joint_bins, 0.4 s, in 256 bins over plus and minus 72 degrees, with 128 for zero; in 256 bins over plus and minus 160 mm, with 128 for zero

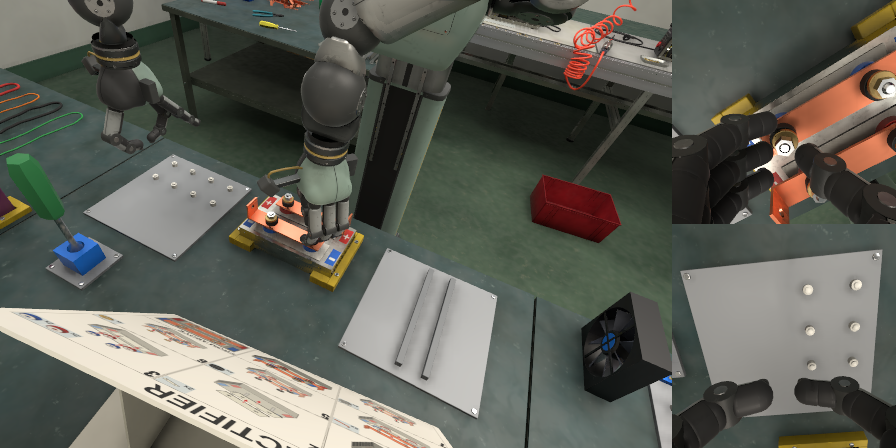R joints 116 44 -126 98 -70 16 -38, 554 -303 127, 1 0 -100, -100 1 -1, 13, tips 0 -16 129, 23 102 129, 0 14 130, -23 101 130. L joints 115 8 -129 94 -52 22 -131, 541 39 98, 0 -3 -100, -59 -81 2, 14, tips 0 17 145, 23 -14 147, 0 -15 146, -23 -14 146. Torso joints 721. Base. Camera 903 200 517, -66 -23 -72, -44 89 12

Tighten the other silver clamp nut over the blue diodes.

128 128 128 128 128 128 128 26 128 128 128 128 128 128 128 128 128 128 128 128 118 134 144 127 111 118 213 28 128 128 128 128 128 128 128 128 128 128 127 128 128 128 128 128
